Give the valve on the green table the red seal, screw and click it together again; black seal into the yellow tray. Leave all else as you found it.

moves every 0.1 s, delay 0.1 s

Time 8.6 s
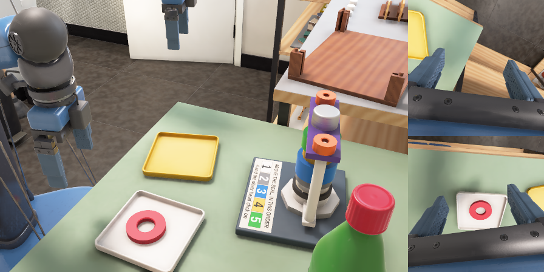C535 R441608384500600500517500599094e378568429 L482595489500600500517500599094e416560527

hold
B501499500
B505497498
B511495497
B516492495
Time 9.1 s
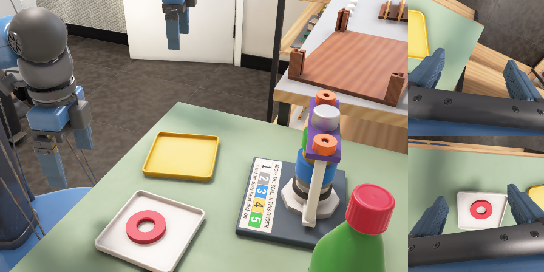C535 R442608382500600500518500598094e380568428 L483594487500600500518500598094e418560525

B520489494
B524487492
B527486491
B530484491
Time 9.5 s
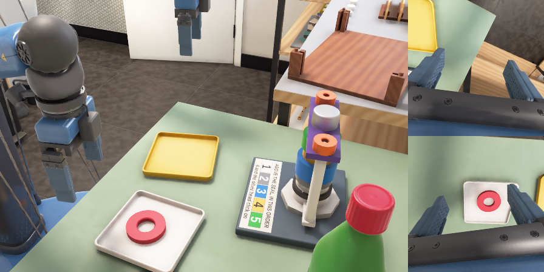C535 R449608372500600500520500598094e387568420 L493595476500600500520500598094e428560516

B532483490
B533482490
B533482489
B533482489
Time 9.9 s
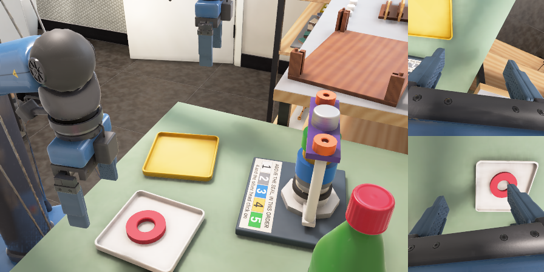C535 R457608361500600500523500597094e395568411 L504595463500600500523500597094e438560507

B533483489
B531484491
B528485491
B525486492
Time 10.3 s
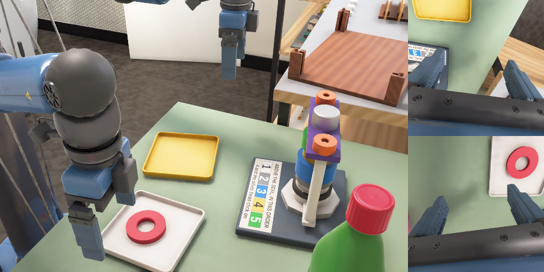C535 R466609345500600500526500597094e407568397 L517595446500600500526500597094e454560491

B522488493
B517491495
B512494496
B508496497
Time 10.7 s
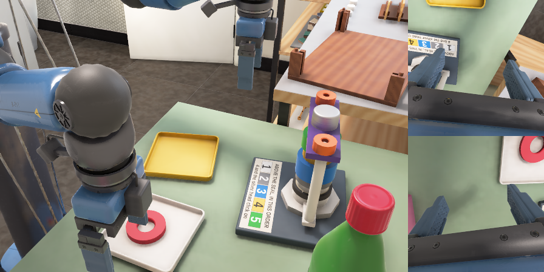C535 R470609338500600500528500596094e412568391 L522595438500600500528500596094e460560484

hold
hold
hold
hold
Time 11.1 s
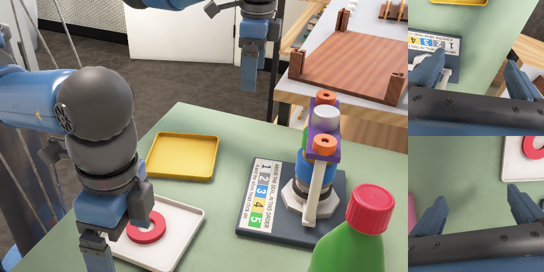C535 R471608337500600500528500596094e413568390 L523595437500600500528500596094e462560482

hold
hold
R513491488500506500460 L503506496495496499460
R526481478500512500500 L505511492489491498460
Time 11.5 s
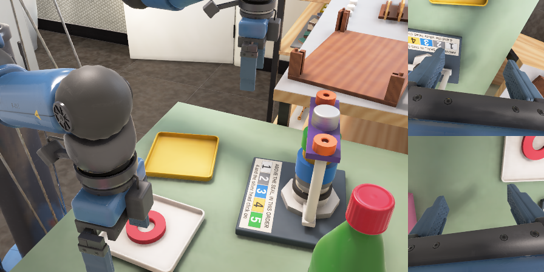C535 R471608337500600500529500596094e413568390 L523595437500600499527501596094e462560483

R536476482500515500500 L505514491487489497460
R542475493500516500500 L506514490486489497460
R545475504500516499500 L507514491485489497460
R544477514499515498500 L507513491485489497460
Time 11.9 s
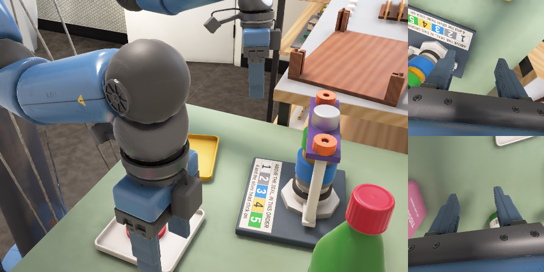C535 R488597330500600500551500586054e427562380 L526601432506598479511520597057e458562487

R542479522499515498500 L506513491485489497460
R541481527499516497500 L505513491485489497465
R540483530499516497500 L506513490485489498500
R538484532500516497500 L506513490485489498500
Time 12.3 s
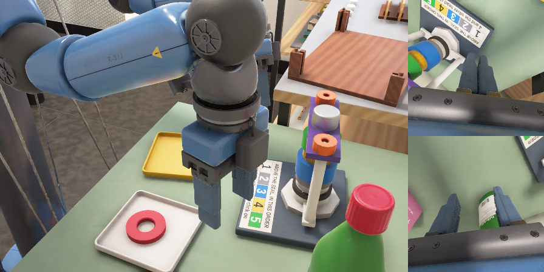C535 R509588343503600497572499569054e441555380 L529608428516589457495544590000e452566493

R536485534501516498500 L506513491485489498500
R535486535502516499500 L507513491485489498500
R534487537502516500500 L507513491485490498500
R533488539502516501500 L506512492484490498500
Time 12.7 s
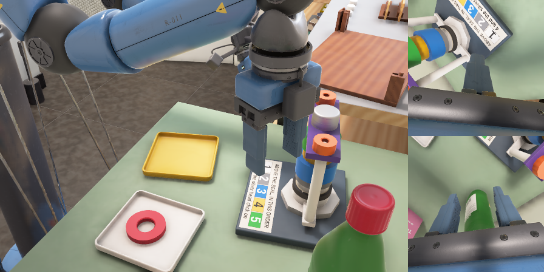C535 R523582356504600498585497552054e449551384 L532613424526578444484561577000e448567496

R532489539502516502500 L506512492484490499500
R531489540502516503500 L507512492485490499500
R531490541501516502500 L506511492486491499500
R530491540500516501500 L504509494487493499500
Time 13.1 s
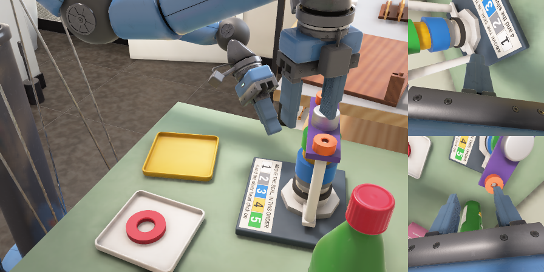C535 R539577377500600500597500526054e464540392 L535619420538561431473579555000e444568498

R527494537500514500500 L503505497492496499500
R523497533500512499500
R513498520501507499500
hold
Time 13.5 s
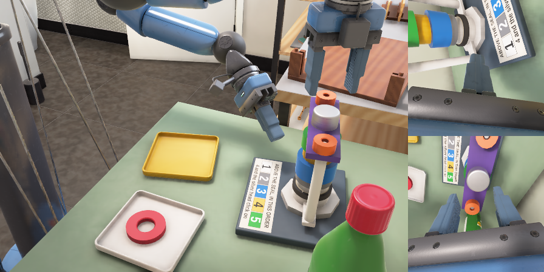C535 R549576390500600500600500510054e470533397 L536621419541556428472583548000e444568499

R499500499500500500500
hold
hold
R500500500 L500501500
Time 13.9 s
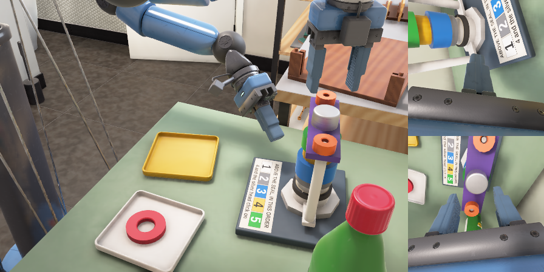C535 R549575390500600500600500509054e471532398 L536621419541556428472583548000e444568499

R500505501e499506500 L500505501e500505500
R500512501e500513500 L499511500e499512500
R500515500e500516500 L499515500e499516500
R500512499e500514500 L500513500e500514500
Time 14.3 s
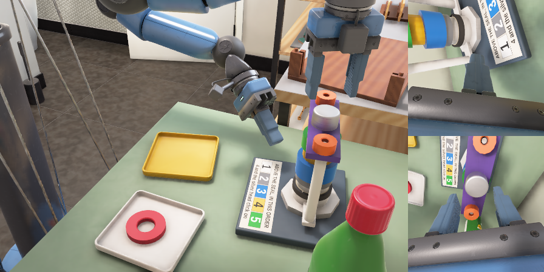C535 R549579391500600500600500509054e471535398 L536624419541556428472583548000e444571499

R500506499
hold
hold
hold
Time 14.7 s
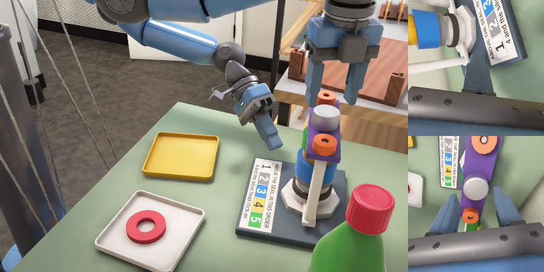C535 R549582390500600500600500509054e471538398 L536627419541556428472583548000e444575499

L500500500
L501501499
R500502501 L504507493500499500500
R500503501 L508514487
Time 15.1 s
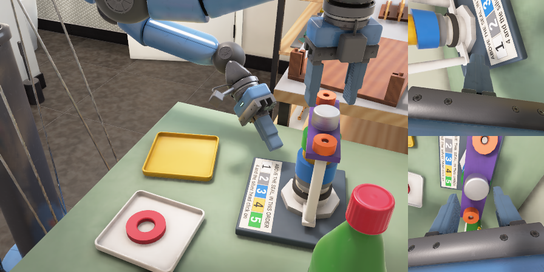C535 R549582390500600500600500509054e471538398 L537627419541556428472583548000e444574499

R500504501 L510515486501499500500
R500504501 L509513488
R500504501 L504510493
R500504502500500499500 L501506498
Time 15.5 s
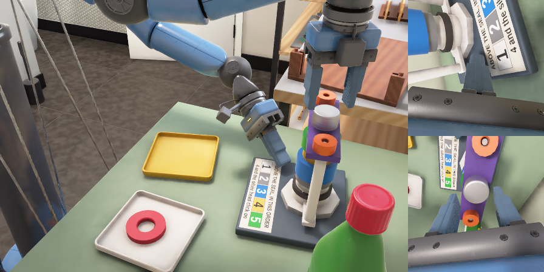C535 R549584391500600500600501509054e471538398 L541634412542556429472583549000e452572493

L500505501
L500505501
L499505500
L500507500
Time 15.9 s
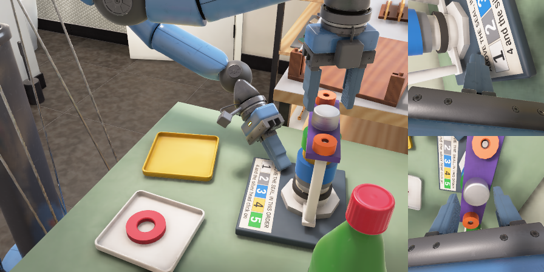C535 R549584392500600500600500509054e470539398 L541636413542556429472583548000e453571492

L500509500
L500512500501500501500
hold
hold
